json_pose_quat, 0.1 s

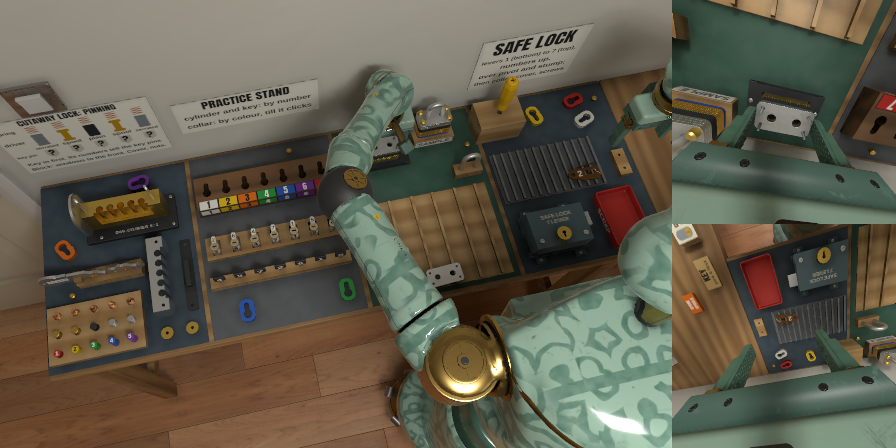R 421 -241 248, 0 -1 -100, 0 100 -1, 84. L 601 199 60, 1 -1 -100, 0 100 -1, 75. Base. Camera -15 434 1258, 35 -7 -93, -21 -98 0
{"right": {"position": [0.421, -0.241, 0.248], "rotation": [0.002, 0.000, 1.000, -0.006], "gripper": 0.084}, "left": {"position": [0.601, 0.199, 0.060], "rotation": [0.005, -0.001, 1.000, -0.003], "gripper": 0.075}, "base": [0.000, 0.000, 0.000]}

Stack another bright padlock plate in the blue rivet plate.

{"right": {"position": [0.421, -0.240, 0.248]}, "left": {"position": [0.600, 0.200, 0.059], "rotation": [0.005, -0.001, 1.000, -0.004], "gripper": 0.090}}
